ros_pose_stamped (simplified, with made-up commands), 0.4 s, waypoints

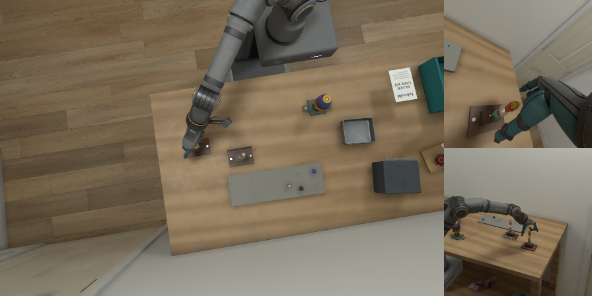R 456 -398 109, 3 -2 -100, 73 -69 3, 61, tips 13 -11 103, 13 89 104, 6 37 62. Base. Camera 579 -324 1011, -11 2 -99, 16 99 0
pose: {position: {x: 0.4564, y: -0.3979, z: 0.1092}, orientation: {x: 0.918, y: 0.395, z: 0.010, w: 0.013}}
gripper: {position: 0.0608}
thumb: {thumb_x: 0.0128, thumb_y: -0.0106, thumb_z: 0.1030}
index: {index_x: 0.0129, index_y: 0.0890, index_z: 0.1037}
middle: {middle_x: 0.0056, middle_y: 0.0366, middle_z: 0.0622}
base: {forward: 0.0000, left: 0.0000, turn_left: 0.000}

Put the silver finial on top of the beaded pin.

pose: {position: {x: 0.4602, y: -0.3913, z: 0.1549}, orientation: {x: 0.918, y: 0.395, z: 0.010, w: 0.013}}
gripper: {position: 0.0375}
thumb: {thumb_x: 0.0128, thumb_y: 0.0064, thumb_z: 0.1043}
index: {index_x: 0.0130, index_y: 0.0716, index_z: 0.1052}
middle: {middle_x: 0.0057, middle_y: 0.0363, middle_z: 0.0622}
base: {forward: 0.0001, left: 0.0007, turn_left: 0.000}
